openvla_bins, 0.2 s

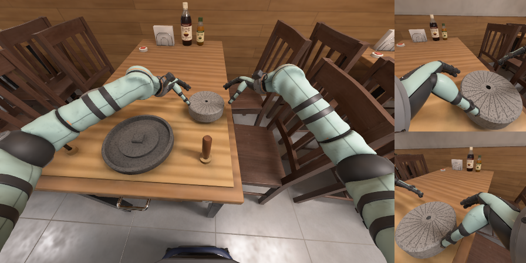R 124 -152 542, -71 46 54, -4 -78 62, 81, tips 13 -10 103, 18 89 104, 3 90 105. L -36 -146 540, 70 42 57, 4 78 -62, 81, tips 13 10 103, 18 -89 104, 3 -90 105. Base. Head 0 31. Camera 441, 0 -62 -78

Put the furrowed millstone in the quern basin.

126 137 139 128 127 127 255 128 128 128 128 128 128 128 128 128 127 138 138 128 127 127 255 128 128 128 128 128 128 128 128 128 128 128 128 128 128
